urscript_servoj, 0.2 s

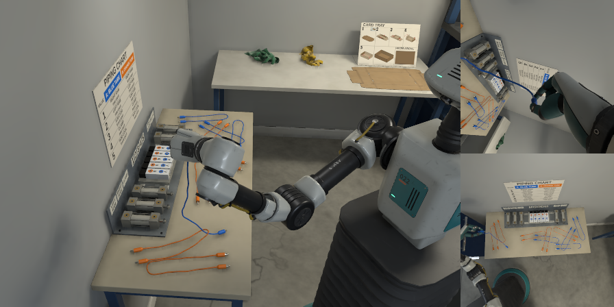R joints 64 -7 71 -74 -102 -25, 524 -344 1296, -45 -74 -49, 85 -52 0, 3, tips 15 34 124, 16 59 125, 7 46 62, -10 43 56, -22 42 51. Torso joints 399. Base. Camera 770 372 1864, -36 -70 -61, -90 44 2
servoj([1.1247, -0.1246, 1.2397, -1.2846, -1.7767, -0.4353])
rq_move(247)
set_thumb([0.015, 0.034, 0.124])
set_index([0.016, 0.059, 0.125])
set_middle([0.007, 0.046, 0.062])
set_ring([-0.010, 0.043, 0.056])
set_little([-0.022, 0.042, 0.051])
set_torso([0.399])
set_base([0.000, 0.000, 0.0000])

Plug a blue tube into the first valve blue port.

servoj([1.2471, -0.1296, 1.2370, -1.2572, -1.7682, -0.5821])
rq_move(255)
set_thumb([0.016, 0.044, 0.121])
set_index([0.018, 0.049, 0.122])
set_little([-0.021, 0.041, 0.052])
set_base([0.000, 0.000, 0.0003])
